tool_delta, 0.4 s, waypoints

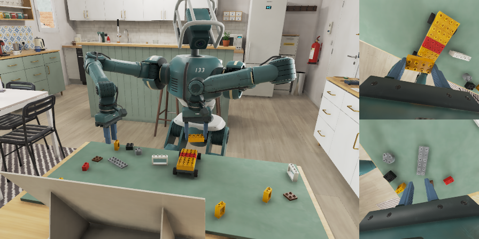R -276 439 894, 0 100 0, -37 0 -93, 29. L 71 422 890, 2 100 -1, -100 1 -5, 63. Base. Camera 546, 0 36 93, 100 -1 0

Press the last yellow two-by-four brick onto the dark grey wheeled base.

L479521522500499525489 B500500500
